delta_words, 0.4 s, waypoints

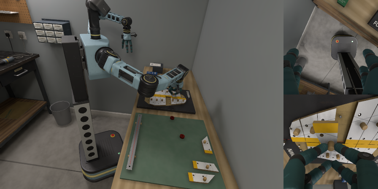R 266 570 961, 0 91 41, -100 -2 4, 9, tips 18 -12 131, 19 13 131, -19 8 130, -19 -5 130. L -112 386 1346, 0 100 0, 40 0 -91, 112, tips 19 66 131, 19 -66 131, -19 -66 131, -19 66 131. Base. Camera 678, 3 54 84, 100 -5 0

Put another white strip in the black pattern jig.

R right 84 down 8 away 77 cw 4 tipright 1 close 9t500503499i500495498m500498499r500502499 L right 0 tipaway 0 B500500500
